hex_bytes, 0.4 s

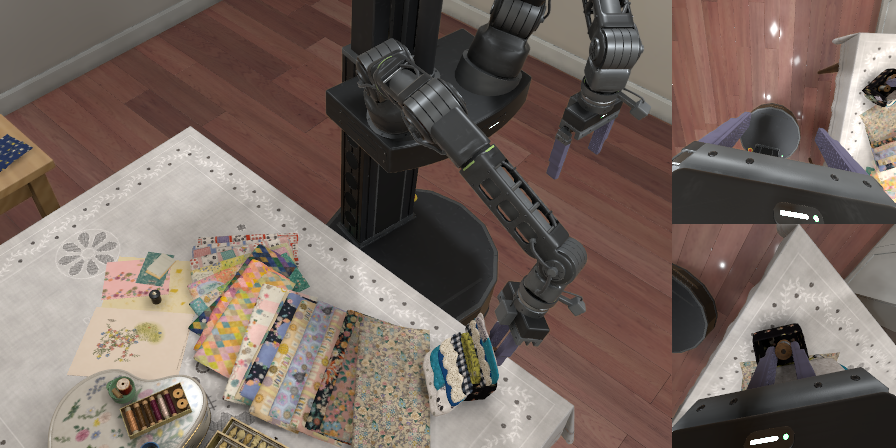R 305 1181 672, -29 95 -12, 14 -8 -99, 26. L 477 977 992, 0 100 0, -81 0 -58, 110. Camera 1295, 0 77 64, 100 0 0

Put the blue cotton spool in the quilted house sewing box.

7F87FF92D800800800C8B8007FF800800800800000
